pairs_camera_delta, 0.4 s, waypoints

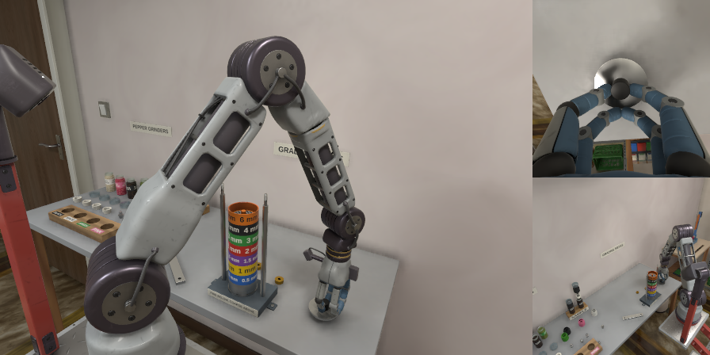R 170 333 786, -3 95 32, 56 -25 79, 20, tips 19 -19 147, 18 18 146, -18 6 142, -18 -6 142. Base. Camera 599, 3 -95 -32

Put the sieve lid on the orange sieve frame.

position x=-12 y=-67 z=-6 rotation rx=+0.0 ry=-0.1 rz=+0.0 grip=-15 thumb thumb_x=+0 thumb_y=+13 thumb_z=-5 index index_x=+0 index_y=-16 index_z=-6 middle middle_x=+0 middle_y=-6 middle_z=-2 ring ring_x=+0 ring_y=+5 ring_z=-2 | base forward=+0 left=+0 turn_left=+0.0
